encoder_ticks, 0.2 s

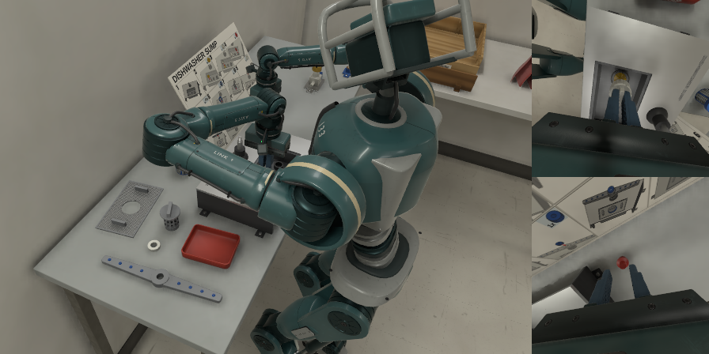R joints 77 56 -84 97 -97 87 -134, 475 -291 68, 0 0 -100, -8 -100 0, 32. L joints 99 12 -98 118 -85 81 25, 295 -18 124, 0 0 -100, 98 17 0, 7. Torso joints 411. Base. Camera -138 724 913, 36 -62 -69, -84 -55 6
2926,2680,1096,3152,939,3035,522,32,3170,2183,934,3393,1077,2965,2338,7,411,0,0,2048

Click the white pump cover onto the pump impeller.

2926,2681,1096,3152,939,3035,522,32,3167,2183,930,3394,1071,2963,2339,0,411,0,0,2048
